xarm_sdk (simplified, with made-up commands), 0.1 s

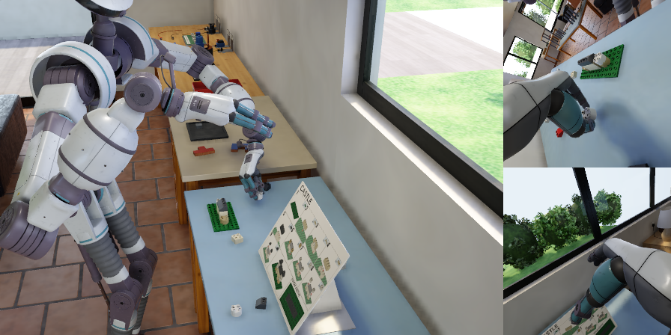R 574 -440 630, 49 63 -60, 85 -52 14, 119, tips 21 -14 152, 30 130 154, 6 130 155. L 515 226 50, 39 -14 -91, 34 94 0, 13, tips 21 -33 153, 23 -79 154, 9 -54 84. Base. Camera 771 -1631 1135, -13 88 -46, 99 15 0
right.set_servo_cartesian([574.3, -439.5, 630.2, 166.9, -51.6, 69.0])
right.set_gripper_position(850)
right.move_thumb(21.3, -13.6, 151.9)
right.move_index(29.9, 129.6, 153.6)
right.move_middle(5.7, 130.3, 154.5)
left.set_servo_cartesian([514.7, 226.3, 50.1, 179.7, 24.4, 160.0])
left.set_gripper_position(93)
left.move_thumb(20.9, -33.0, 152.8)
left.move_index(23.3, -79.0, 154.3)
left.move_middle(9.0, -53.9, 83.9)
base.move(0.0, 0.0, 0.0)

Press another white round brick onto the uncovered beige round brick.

right.set_servo_cartesian([574.2, -439.9, 629.6, 167.0, -51.6, 68.9])
right.move_thumb(21.2, -13.5, 151.9)
left.set_servo_cartesian([497.4, 196.1, 67.3, 179.8, 24.4, 151.7])
left.set_gripper_position(0)
left.move_thumb(23.1, -52.8, 147.7)
left.move_index(26.0, -60.8, 148.8)
left.move_middle(9.0, -53.8, 80.5)
base.move(-0.1, 0.0, 0.0)
